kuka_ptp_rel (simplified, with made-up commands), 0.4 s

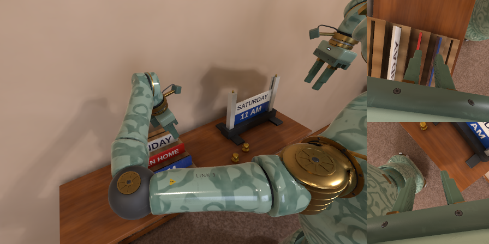R joints 119 39 -60 130 -105 117 -6, 371 -96 315, 13 29 -95, 90 -43 -1, 43. L joints 109 75 -80 102 -110 115 -94, 494 372 200, 2 -29 -96, -100 -8 0, 22. Torso joints 184. Base. Camera 1 511 638, 74 -27 -61, -40 -91 -8

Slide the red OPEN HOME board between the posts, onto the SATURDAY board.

R: PTP_REL {A1 0.00, A2 0.05, A3 0.04, A4 0.05, A5 0.03, A6 0.00, A7 0.01}
L: PTP_REL {A1 -5.51, A2 1.37, A3 -2.02, A4 -8.80, A5 0.60, A6 -5.72, A7 -9.02}
